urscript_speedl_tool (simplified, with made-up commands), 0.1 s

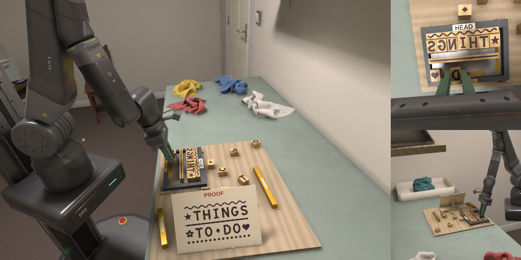R -129 466 587, 26 97 1, 7 0 -100, 21. Base. Camera 519, -5 53 85, 100 9 0

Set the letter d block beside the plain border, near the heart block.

speedl(in_tool([-0.009, 0.003, 0.027, -0.01, -0.03, 0.00]), a=5)
rq_move(212)
set_base([0.000, 0.000, 0.00])
